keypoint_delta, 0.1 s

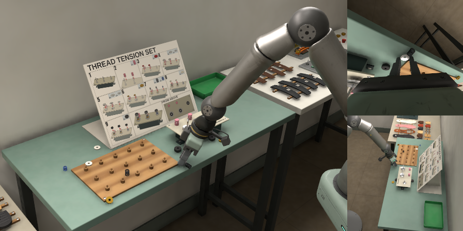R 65 817 1119, -37 93 8, -21 0 -98, 23. Base. Camera 1685, 2 50 86, 100 -4 0

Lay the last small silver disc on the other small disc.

R499502501500500497502501506 B500500500
